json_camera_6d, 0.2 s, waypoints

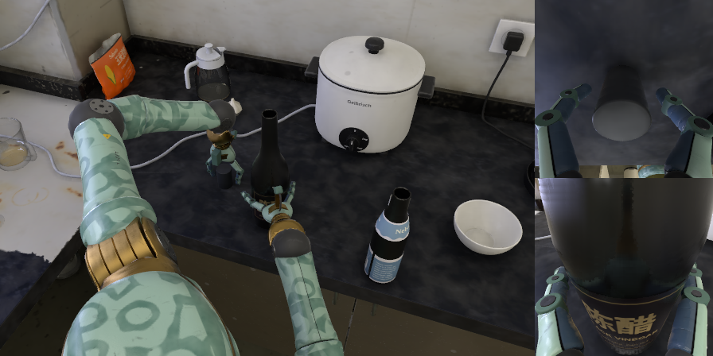R 3 24 933, -22 -56 80, 97 -19 13, 83, tips 0 -50 96, 0 51 97. L -95 -2 1053, 1 71 71, 91 28 -29, 52, tips 0 32 96, 0 -31 97. Camera 763, -1 -71 -71
{"right": {"position": [0.003, 0.024, 0.933], "rotation": [-0.078, -0.806, -0.587, 0.973, -0.191, 0.133], "gripper": 0.083, "thumb": [0.000, -0.050, 0.096], "index": [0.000, 0.051, 0.097]}, "left": {"position": [-0.095, -0.002, 1.053], "rotation": [0.405, -0.651, 0.642, 0.914, 0.281, -0.292], "gripper": 0.052, "thumb": [0.000, 0.032, 0.096], "index": [0.000, -0.031, 0.097]}}

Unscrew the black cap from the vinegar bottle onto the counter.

{"right": {"position": [0.010, 0.042, 0.906], "rotation": [-0.078, -0.806, -0.586, 0.973, -0.190, 0.133], "gripper": 0.083, "thumb": [0.000, -0.050, 0.096], "index": [0.000, 0.051, 0.097]}, "left": {"position": [-0.096, -0.029, 1.025], "rotation": [0.405, -0.651, 0.642, 0.914, 0.280, -0.292], "gripper": 0.053, "thumb": [0.000, 0.032, 0.096], "index": [0.000, -0.032, 0.097]}}
